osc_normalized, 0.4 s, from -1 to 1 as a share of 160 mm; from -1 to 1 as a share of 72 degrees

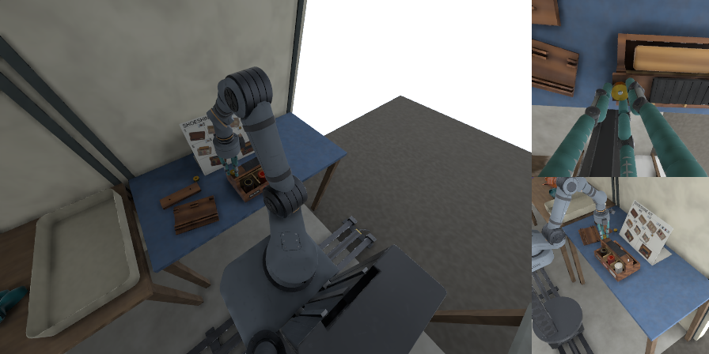R 526 -60 158, 1 0 -100, 72 -70 0, 29. Base. Camera 1 125 807, 50 -36 -79, -58 -81 0

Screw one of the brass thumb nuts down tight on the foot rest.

[-0.001, 0.002, 0.000, 0.000, 0.000, 0.004, 0.34, 0.000, 0.000, 0.000]
